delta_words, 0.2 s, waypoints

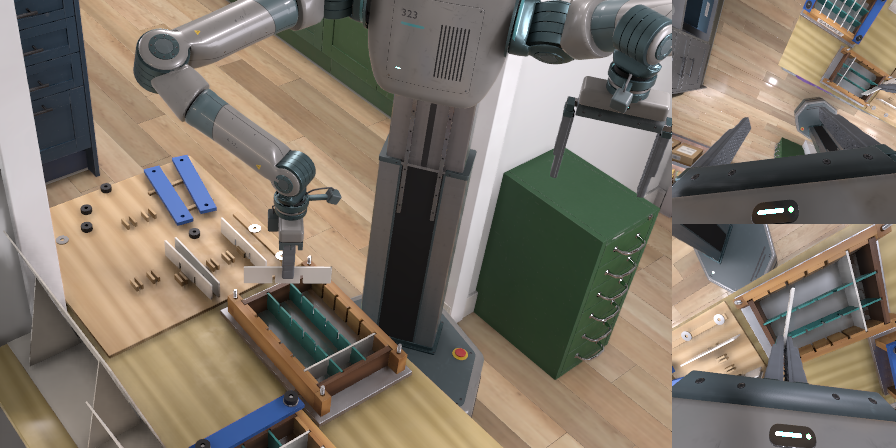R -7 1315 1389, 0 100 1, 6 1 -100, 3. L 488 866 1170, 0 100 0, -96 0 28, 128. Base. Camera 2320, 5 65 76, 100 -7 0

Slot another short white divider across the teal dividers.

R right 56 down 10 near 67 ccw 21 close 3 L near 1 tipaway 0 B500500500
